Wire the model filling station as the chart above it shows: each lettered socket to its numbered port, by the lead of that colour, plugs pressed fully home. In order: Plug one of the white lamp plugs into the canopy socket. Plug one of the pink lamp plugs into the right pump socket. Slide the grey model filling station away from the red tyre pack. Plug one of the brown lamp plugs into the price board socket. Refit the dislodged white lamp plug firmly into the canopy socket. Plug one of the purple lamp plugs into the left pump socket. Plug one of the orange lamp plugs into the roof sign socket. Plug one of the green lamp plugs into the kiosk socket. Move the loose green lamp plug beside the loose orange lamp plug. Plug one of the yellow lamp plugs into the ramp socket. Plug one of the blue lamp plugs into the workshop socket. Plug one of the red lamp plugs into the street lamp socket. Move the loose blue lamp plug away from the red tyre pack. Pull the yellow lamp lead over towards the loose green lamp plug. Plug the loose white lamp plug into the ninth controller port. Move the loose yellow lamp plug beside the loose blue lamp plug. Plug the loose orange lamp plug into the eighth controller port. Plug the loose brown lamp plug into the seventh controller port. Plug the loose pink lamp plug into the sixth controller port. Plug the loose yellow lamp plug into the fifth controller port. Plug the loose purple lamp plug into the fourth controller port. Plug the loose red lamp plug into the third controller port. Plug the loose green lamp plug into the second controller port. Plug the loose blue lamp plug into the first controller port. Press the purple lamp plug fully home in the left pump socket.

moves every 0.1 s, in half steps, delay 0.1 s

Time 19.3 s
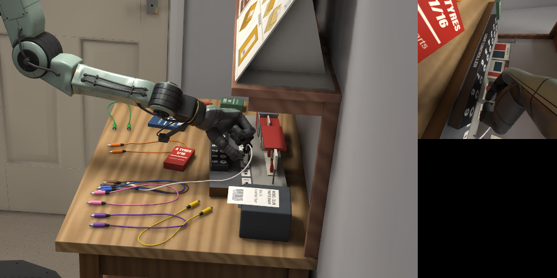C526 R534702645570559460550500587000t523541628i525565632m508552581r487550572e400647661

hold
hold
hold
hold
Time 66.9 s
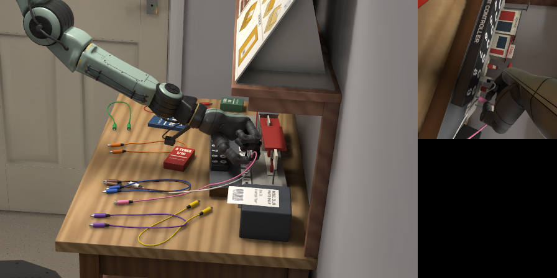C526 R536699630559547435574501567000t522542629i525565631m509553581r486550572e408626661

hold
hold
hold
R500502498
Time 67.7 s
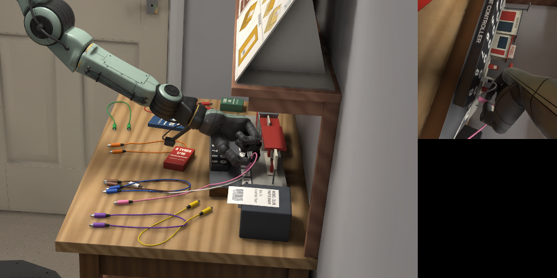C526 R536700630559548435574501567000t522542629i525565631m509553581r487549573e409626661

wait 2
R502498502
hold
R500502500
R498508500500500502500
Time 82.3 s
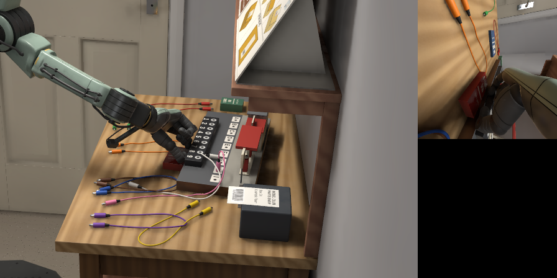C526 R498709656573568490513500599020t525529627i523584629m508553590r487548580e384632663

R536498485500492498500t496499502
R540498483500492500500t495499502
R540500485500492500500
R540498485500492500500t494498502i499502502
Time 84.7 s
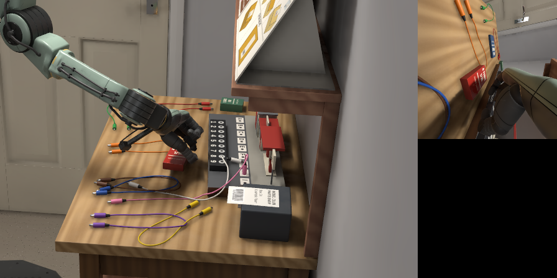C526 R499706650566575500499501600022t520527629i522585630m508553590r487548580e395629656

R425480467495492558500
R423484463491492564500
R425486461489490564500
R427492463487490564500
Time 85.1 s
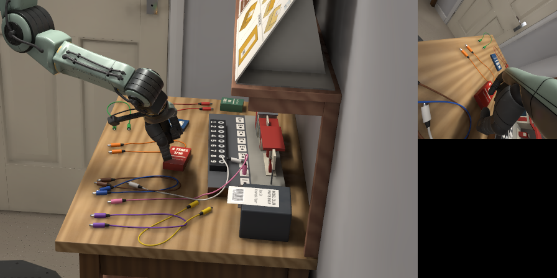C526 R481703643530595499492504600022t522528629i522585630m508553590r487548580e397629654

R427498465485490564500
R431504467485488562500
R437510469485488556500
R445514473487492546500
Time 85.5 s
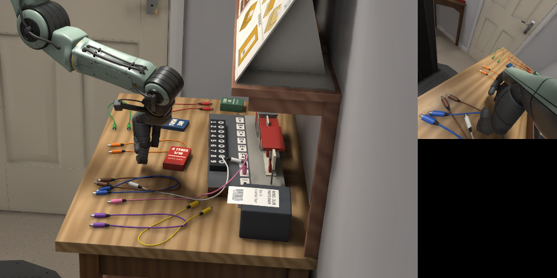C526 R464703635486598489480508598022t522528629i522585630m508553590r487548580e407625650

R456516481491494534500
R468516489494496520500
R482510494496498510500
hold
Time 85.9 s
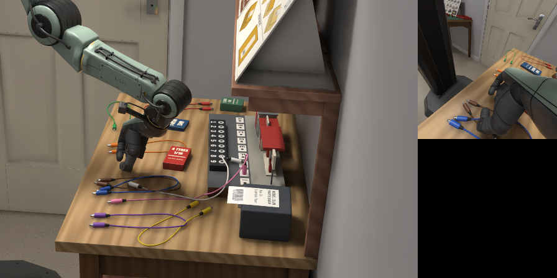C526 R454707630466592482475510596022t522528629i522585630m508553590r487548580e415621647

R500500500
hold
hold
R488514498i500499500
R478528496500498498500t500504500i500496500
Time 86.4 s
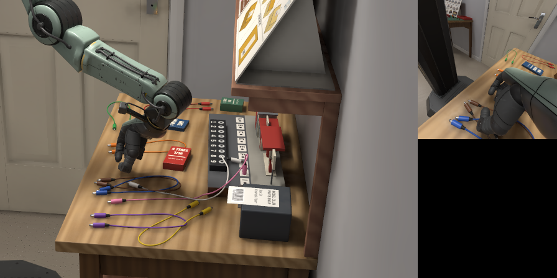C526 R454707630465592481474510596022t522528629i522585630m508553590r487548580e415621647

R476532494i501495500
R478530494500498498500t500504500i500495500
R484530496t500503500i500495500
R494528498i500495500
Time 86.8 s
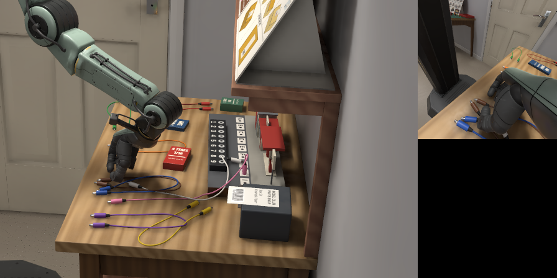C526 R448715629467592481473510596014t522532629i523579631m508552590r487548580e413622647

R500516500t500502500i500495500
Rt500503500i500495500
R500502500500500500500t500503500i500495500
Rt500504500i500495500
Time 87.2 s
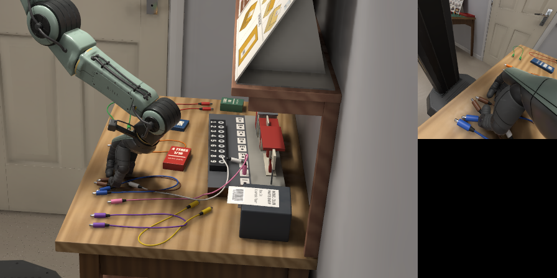C526 R448717629466592481473510596008t522535629i524573630m508552590r487548580e414621646

Rt500504500i500496500
Ri500496501
Rt500503500i500496501
Rt500504500i500495500
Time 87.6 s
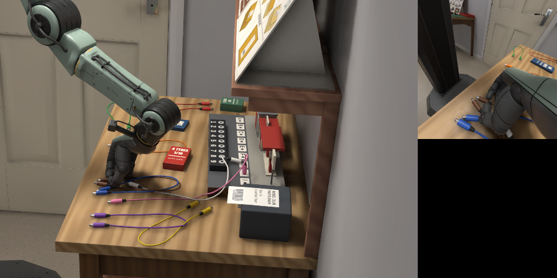C526 R448717629466592481473510596001t522539629i524567631m508552589r487548580e414621646

Rt500504500i501495500
Rt500500499i500499500
Rt500502498i500498498m500500499r500500499
Rt501503498i501497498m500500496r500500496
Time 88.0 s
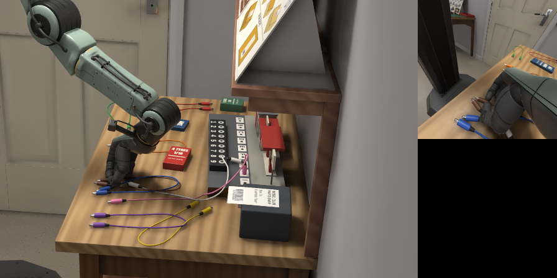C526 R448717629466592481473510596000t522540629i525565631m508552589r487548579e414621646

hold
Rt501504499i501497499m500500496r500500496
R500498500i500496499m500500496r500500497
R500492500t500505499i500495498m500500496r500500497
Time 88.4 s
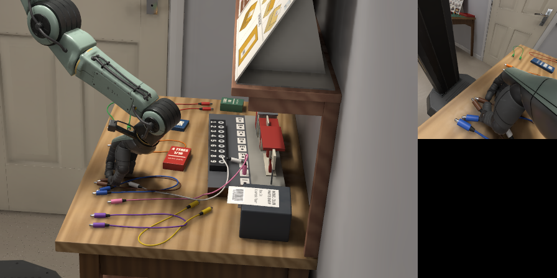C526 R448717629466592481473510596000t522541628i525565631m508553585r487549575e414621646

R500484500t500506498m500500496r500501497
R500474500502504494500t500505498m500500496r500501497
R502466502504510488500t501504499i501496498
R504460506506514484500t501504498i501495497m500501498r500501498
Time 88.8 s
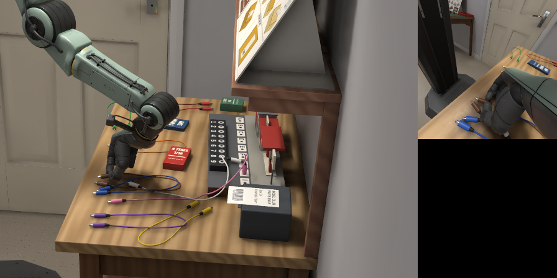C526 R449713629469594483476510597000t522542629i525565631m508553579r487549571e411623647

R508454508506516480500t501505498m500501498
R510450508506518478500t501506497i501494496r500501498
R516448512503522472500t501507497i502493496m500500498r500501498
R522448516503524466500t501508497i502492496
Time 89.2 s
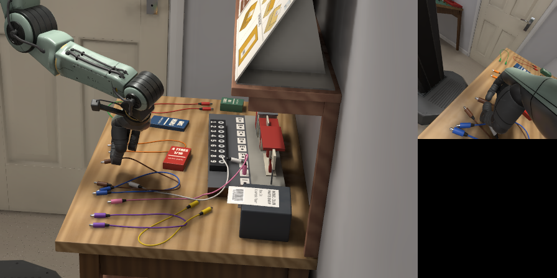C526 R451702631483598490490509599000t522542629i525565631m508554577r487551569e399628651

R526446518503526464500i502492495
R534442517501530460500i501492495
R546440517499536452500
R556442517495538446500
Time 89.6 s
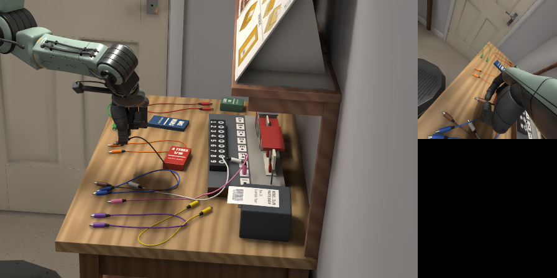C526 R460690635511599491514507599000t522542629i526565631m508553576r487551568e386631658

R562446513491536446500
R566452509487534448500
R570460503485532454500
R572468497483530458500
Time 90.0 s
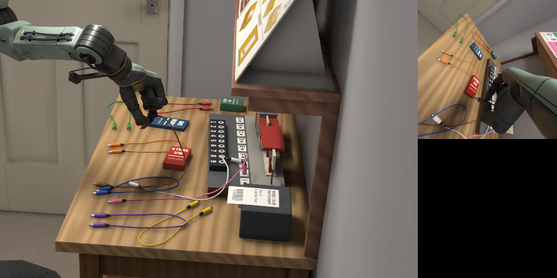C526 R475678637543587476542504591000t522542629i526565631m508553576r487551568e372633668

R578472493481528460500
R590474486479526462500
R602478478479524464500
R609486468483518472500
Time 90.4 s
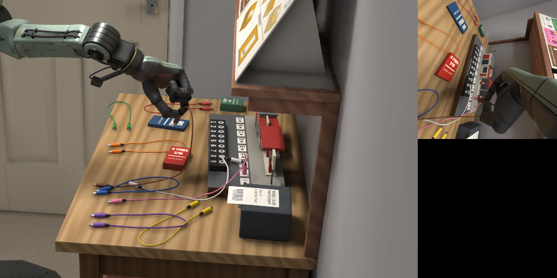C526 R494671633557569455561502579000t522542629i526565631m508553576r487551568e368633670

R615494458490512482500
R617504450
R611518446498502496500
R591534452
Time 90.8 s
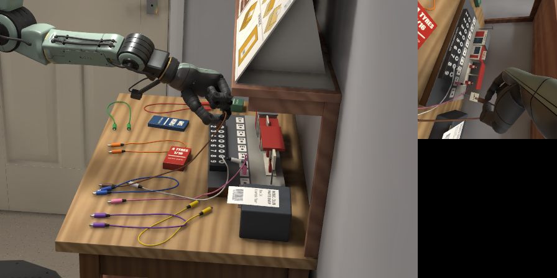C526 R520671623560559446567500574000t522542629i526565631m508553576r487551568e384632663

R571546463
R554556473
R532568487
R514570500
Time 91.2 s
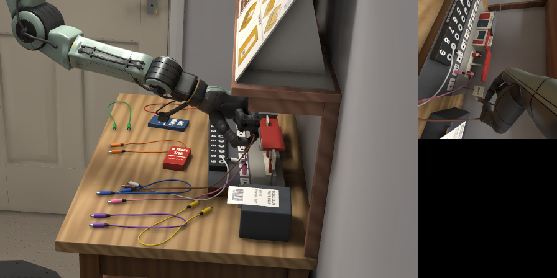C526 R535684616560559446567500574000t522542629i526565631m508553576r487551568e405626654

R504562506
R500548510
R498532514
R498518514t501507497m500501499
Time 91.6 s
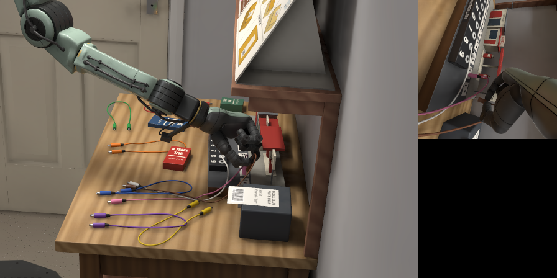C526 R535695618560559446567499574000t522542629i526565631m508553576r487551568e409625654

R498508510t501504498i500495497
Rm500500501
Rm500499502r500500501
Ri501496497
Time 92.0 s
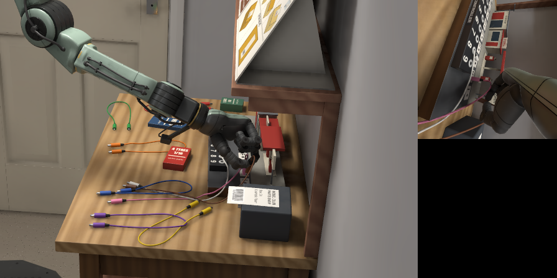C526 R535696619560559446567500574000t523542629i525565631m508554576r487551568e409625654

Rm500500502r500500502
hold
R500506502
R498522500t501503499m500500501r500499501
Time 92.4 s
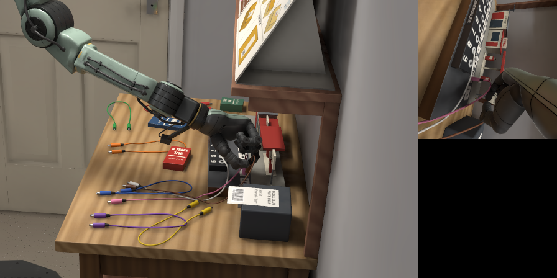C526 R535696619560559446567500574000t523542629i525565631m508554578r487551570e409625654

R498530500
R500524500m500499502r500499501
R500514500i500496498r500500501
R498508502t499503499
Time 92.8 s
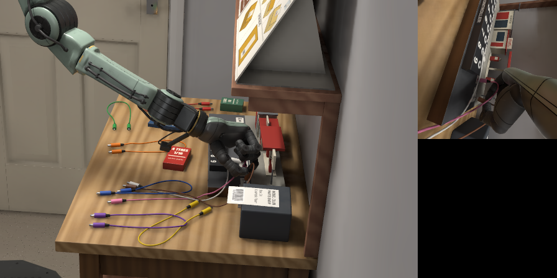C526 R535701619560559446567500574000t523542629i525565631m508553580r487550571e412623653

Rm500500501r500500501
R498502502
R496502504
R496502504
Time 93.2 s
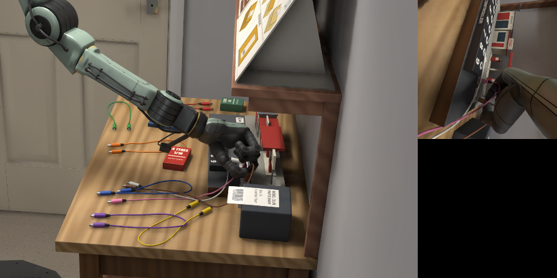C526 R535702620560559446567499574000t522542629i525565631m508553581r487550572e411624653

R494502506
R494500506t501504499
R494500506t501504498i501495497m500500499r500500499
Rm500501498
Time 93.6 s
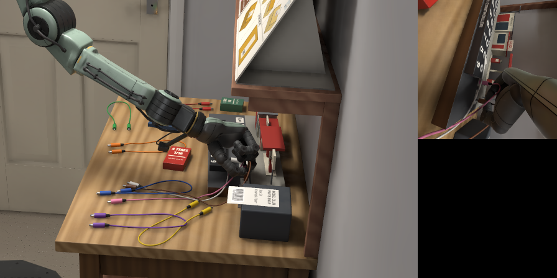C526 R533702621560559446567500574000t522542629i525565631m508553581r487550572e410624654

Ri501496498m500500499
Rt501503499
Rm500500502r500500501
Rt501504499m500500501
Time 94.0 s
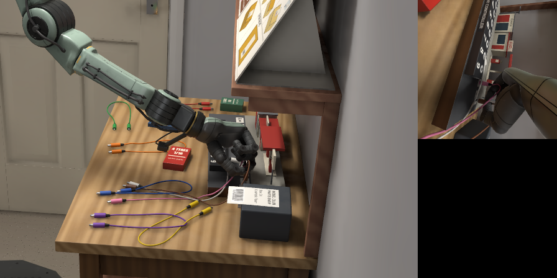C526 R533702621560559446567500574000t522542629i525565631m508553580r487550571e409625654

Rt501507497i501493496m500500501
R500502500t502511495i502489494m500500499r500500499
Rt502513494i503487492m500501497r500501498
R500504498t502514493i503486491r500501497
Rt503516492i504484490m500501497
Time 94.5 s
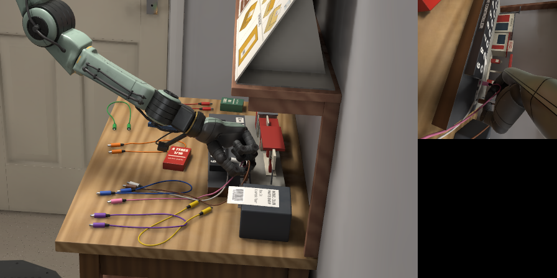C526 R533702621560559446567500574000t522542629i525565632m508553580r487550571e410624654

R498504500t503518490i504482488r500501498
R498506500t503520489i504480487
R498506500t504522488i505479485m500500499
R496508500
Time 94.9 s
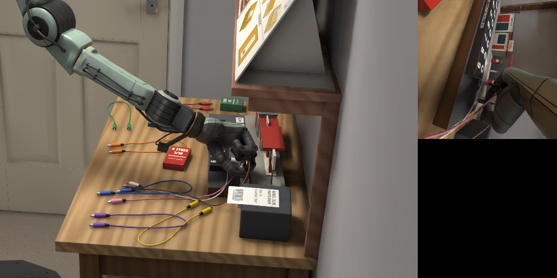C526 R533702621560559446567499574000t522543629i525565632m508554577r487552568e410624654

R496510500i505478484
R496512502
R496514502
R494518500
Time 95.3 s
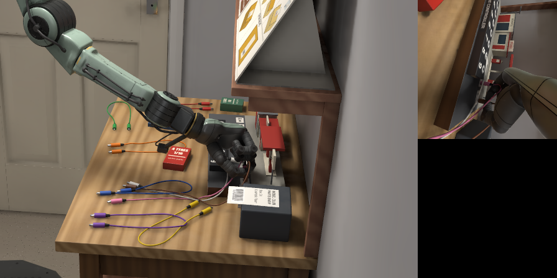C526 R533703621560558446567499574000t521543629i525566632m508554576r487552568e410624654

R494520500
R494520500
R494520502
R494516502
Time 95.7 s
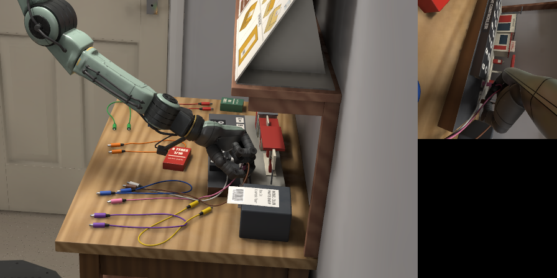C526 R533704621560558446567499574000t521543629i524566632m508554576r487552568e411624653

hold
hold
hold
R496508500t505520489i505479486m500500501
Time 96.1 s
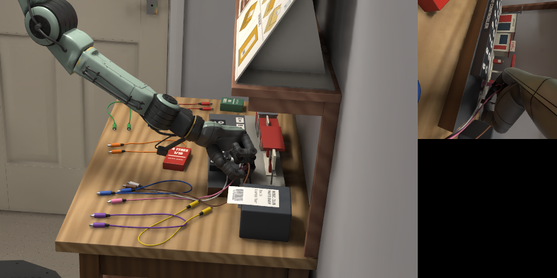C526 R533704621561558446567499574000t521543629i524566632m508554576r487552568e412623653

R498502500500500500500t503511494i502489492m500499505r500498504
R500500500t502500498i500502496m500500507r500499506
Rt501496500i499508498m500499512r500496509
R498494502t501495500i499509499m499500510r500498508
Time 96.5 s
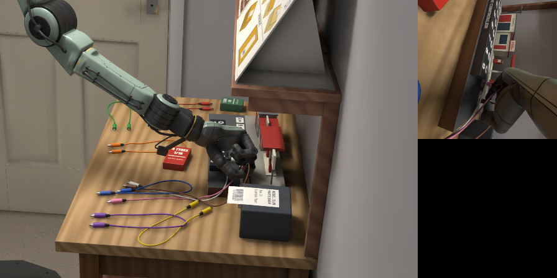C526 R533704621561559446567499574000t522542628i525568630m508553584r487550574e411624653

R498488502t501495501i499508501m499500508
R498480500t501498500i500503500m499500504
R496472500i500499500m500500502r500500501
R494466500t500501500m500500499
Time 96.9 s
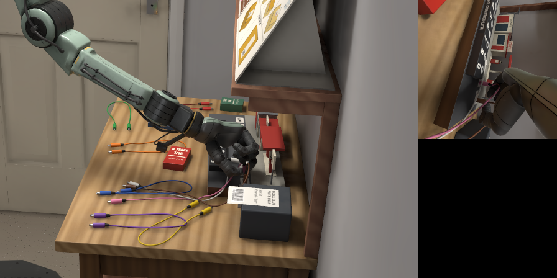C526 R532701621561558446567499574007t523538628i524576630m507553592r487548579e409625654

R494462500
R494460500m500500498
R494460500
R494466502
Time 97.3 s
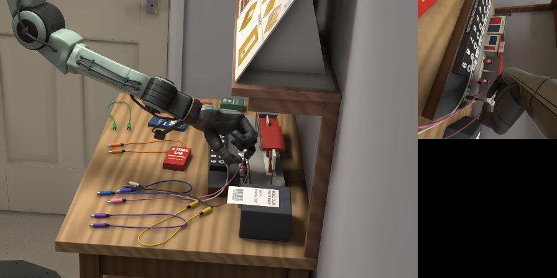C526 R531692621561558446567499574005t523539629i524574630m508553590r487548580e403627656

R498472502
R498486502
hold
R500500500
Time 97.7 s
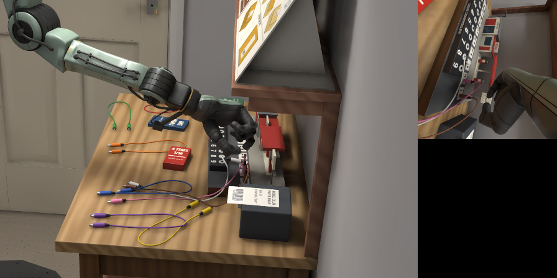C526 R530688621561558446567499574005t523539629i524574630m508553589r487548580e400628657

hold
R500498500t500497500i500502500
R498490506508502504500t499494500i499506500
R496480512516504508500t500491500i499509500
R496476514526510512500t500491501i499509500
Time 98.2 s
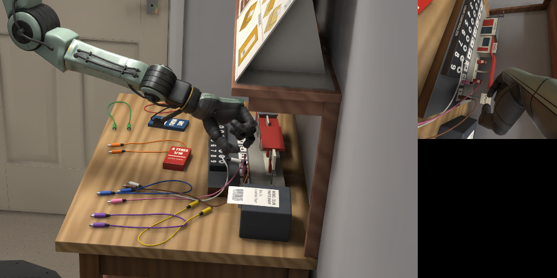C526 R530686623558563449568496573013t522534628i523579630m508553589r487548580e399628658

R496480516536516515500t500494500i499505500
R496482518538520519500
R496486520538524521500
R496488520538528521500
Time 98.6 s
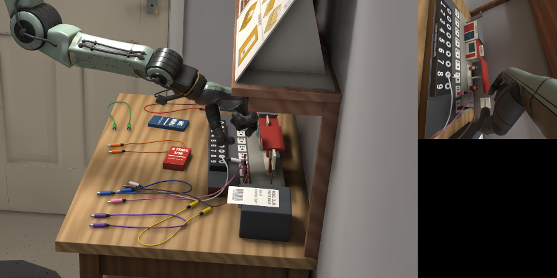C526 R528683627541583462580488559021t522528628i522584630m508553589r487548580e402628657

R496490520536532521500
R496492520534534519500
R494496520532538519500
R494496520528542517500
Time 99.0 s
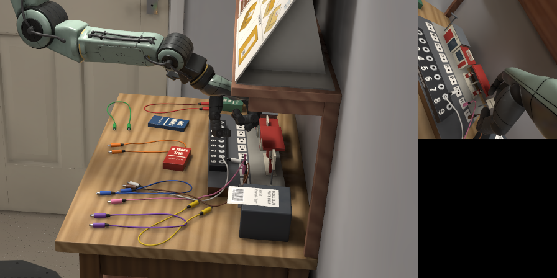C526 R526682632522595476592488537022t522528628i522584630m508553589r487548580e405627657

R496498520526544518500
R494500522524546514500
R492502522522550512500
R492504522520552510500
